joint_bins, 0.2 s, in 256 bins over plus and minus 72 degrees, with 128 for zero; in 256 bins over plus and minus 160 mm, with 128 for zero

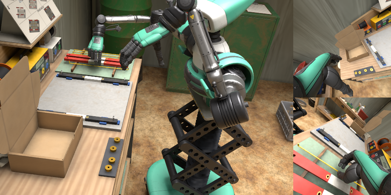R joints 85 72 -77 82 121 -75 -72, 509 -361 916, 1 1 -100, 24 97 1, 13, tips 15 33 124, 23 61 125, 6 61 125, -10 41 66, -22 39 60. L joints 116 67 -48 104 88 -114 34, 413 323 1268, 0 0 -100, -100 0 0, 96, tips 15 12 123, 21 -106 124, 4 -106 125, -13 -107 122, -28 -104 102. Torso joints 221. Base. Camera 589 1151 1701, -20 -81 -55, -98 18 9

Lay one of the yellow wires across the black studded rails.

125 130 130 125 137 129 121 34 128 128 128 128 128 128 128 128 128 128 128 128 128 128 128 128 128 128 128 128 128 128 255 128 128 128 128 128 128 128 128 128 128 128 128 128 128 128 128 128 128 128
